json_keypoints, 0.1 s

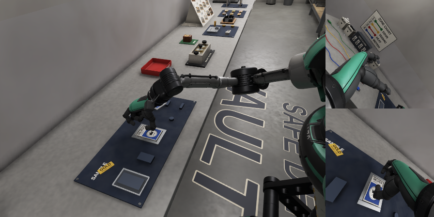R 586 -47 32, 3 4 -100, 100 -2 3, 24, tips 16 20 108, 16 74 108, 6 44 74, -10 41 66, -21 39 59. L 354 458 285, 71 -71 -1, -71 -71 3, 96, tips 15 12 123, 21 -106 124, 4 -106 125, -13 -107 122, -28 -104 102. Base. Camera 273 426 523, 35 -73 -59, -92 -40 -5
{"right": {"points": [582.1, -51.0, 152.1, 563.5, -46.4, 31.6, 607.8, -47.2, 32.9], "thumb": [16.0, 19.9, 107.5], "index": [16.3, 74.4, 107.8], "middle": [6.2, 43.9, 74.0], "ring": [-9.8, 40.7, 65.6], "little": [-21.4, 38.7, 59.3]}, "left": {"points": [269.0, 542.7, 286.7, 312.7, 416.8, 287.1, 394.8, 498.8, 283.6], "thumb": [15.0, 12.0, 123.1], "index": [21.1, -105.6, 124.2], "middle": [4.0, -106.2, 125.3], "ring": [-12.6, -106.9, 121.5], "little": [-28.1, -104.4, 102.2]}, "base": [0.0, 0.0, 0.000]}

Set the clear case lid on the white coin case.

{"right": {"points": [573.5, -33.3, 160.0, 543.7, -18.2, 40.3, 607.7, -19.2, 41.4], "thumb": [14.6, 4.0, 121.8], "index": [15.2, 90.0, 124.5], "middle": [6.2, 43.9, 73.5], "ring": [-9.8, 40.5, 65.2], "little": [-21.2, 38.6, 59.2]}, "left": {"points": [268.8, 542.9, 286.7, 312.6, 417.0, 287.1, 394.6, 498.9, 283.6]}, "base": [0.1, 0.2, 0.000]}
